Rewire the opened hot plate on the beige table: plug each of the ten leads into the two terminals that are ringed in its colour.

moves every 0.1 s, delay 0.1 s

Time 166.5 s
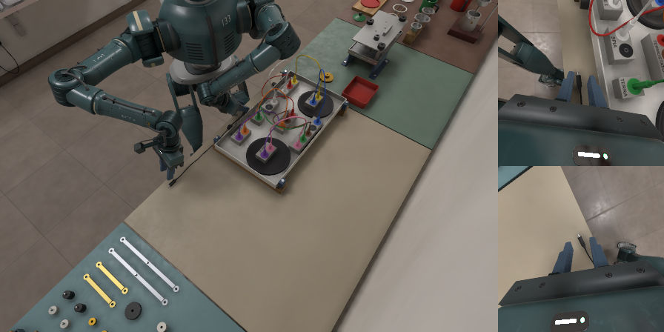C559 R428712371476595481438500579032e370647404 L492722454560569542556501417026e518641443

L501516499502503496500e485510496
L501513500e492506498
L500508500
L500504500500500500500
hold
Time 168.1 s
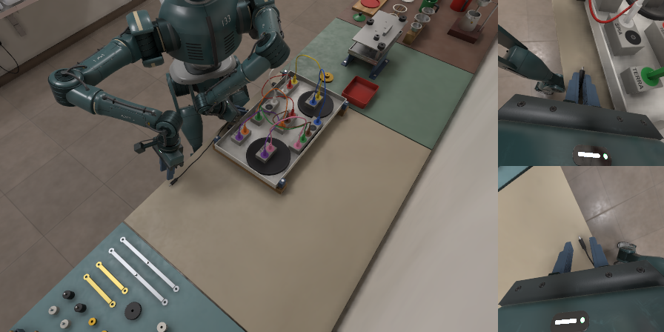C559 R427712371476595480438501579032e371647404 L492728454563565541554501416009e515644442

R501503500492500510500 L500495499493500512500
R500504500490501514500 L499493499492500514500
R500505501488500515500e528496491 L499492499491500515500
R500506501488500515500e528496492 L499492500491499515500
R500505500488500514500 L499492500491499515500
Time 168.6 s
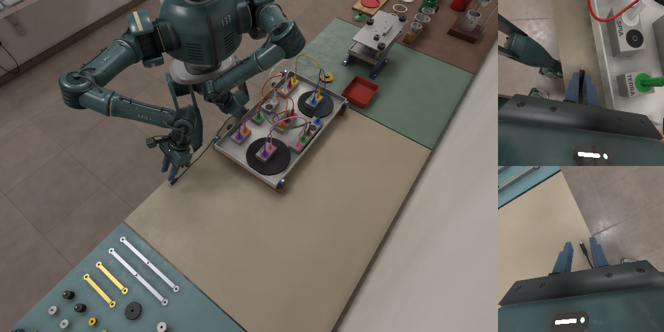C559 R428715371456582464438501578032e383646400 L492725453545584530554501416009e530636447

R500505499489500514500 L499492499491500514500
R500504500491500511500 L499493499493500511500
R501503500494500507500 L499496500495500509500
R500501500497500503500 L500498500
hold
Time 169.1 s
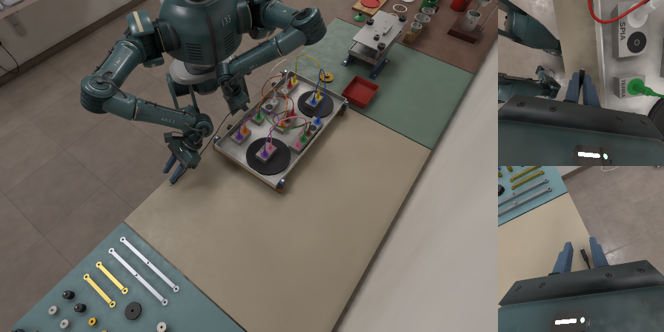C559 R428717371441565452438501578032e394648398 L492721453525595517554501416009e542633454

L500500500500500500500
hold
hold
hold
R502505501500498501491
R504510503501497501500
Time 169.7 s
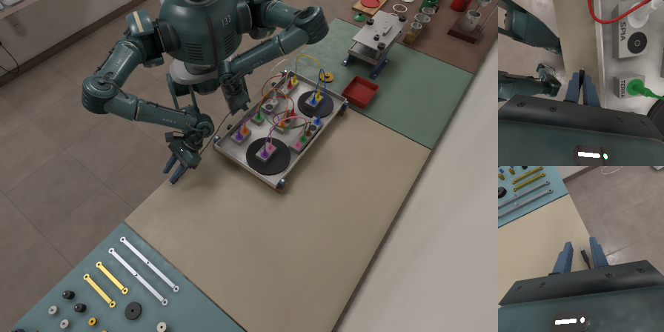C559 R428717371441565452438501578032e394648398 L492721453525595517554501416009e542633454

R505514504501496500500
R505517504500496500500
R503517503500497500500
R501515501
R500511500
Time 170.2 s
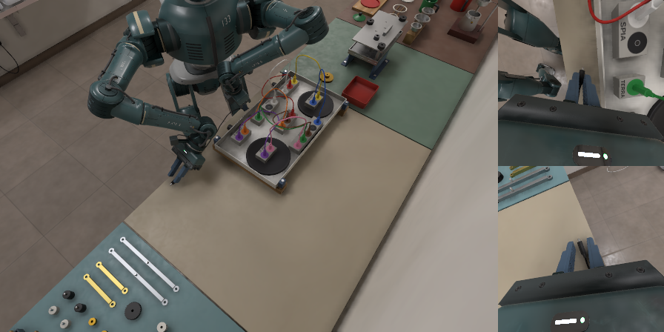C559 R430725373443565449433500574023e397653397 L492721453525595517554501416009e542633454

R500507500
R500503500
hold
R500503500500500500477
hold
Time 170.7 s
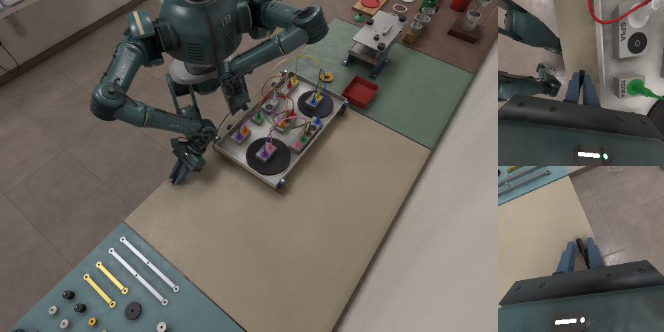C559 R430727373443564448433500574023e397654396 L492721453525595517554501416009e542633454

hold
hold
hold
hold
hold
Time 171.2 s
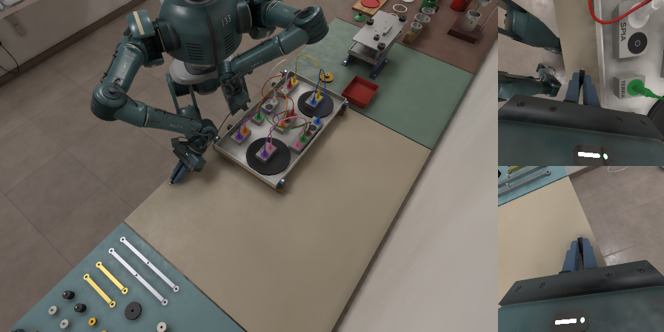C559 R430727373443564448433500574009e398654396 L492721453525595517554501416009e542633454

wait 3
R501497500
R502489501 L500497499499500500500e499494502
R503477502502500498500 L502486500498500501500e504487508
R504469505504501496500 L504473501498500503500
R506467507505501494500e488479505 L506461500498501504500
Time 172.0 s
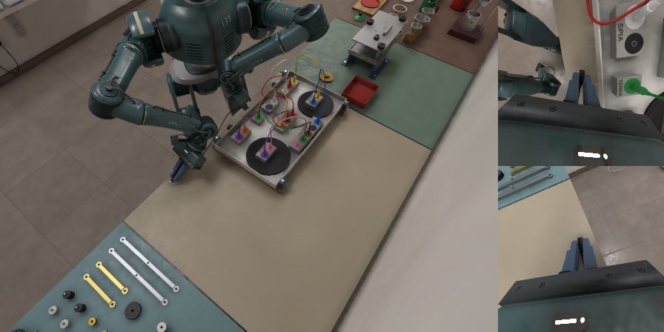C559 R431720374445567450433500574009e394649397 L492717453523596515554500416009e545628457

R507471509506501493500 L509454499497501505500
R509473512507502493500e492482505 L512450499497501505500
R511475514507502493500e496477506 L514451499497501506500
R514473516508502491500e495478507 L517453498496501507500
R516470519509502489500e492484507 L519455498496502507500
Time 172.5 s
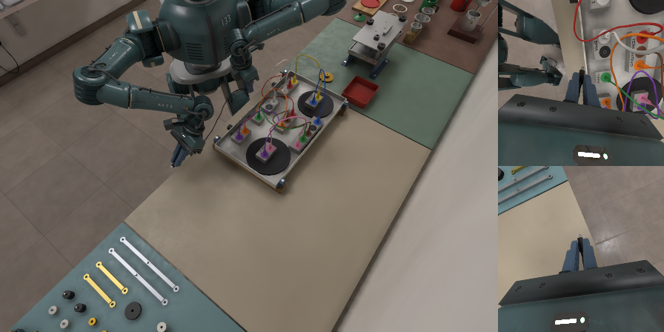C559 R436705381454579460435500576009e390637401 L499691452513599509552501415009e560619477

R517469521510502488500e492488506 L521459498496502508500
R519470522511503488500 L522464497495502509500
R521476524511504487500 L524470496494502509500
R522485526511504486500 L525475495495503510500
R524489527511504485500 L526479494495503510500
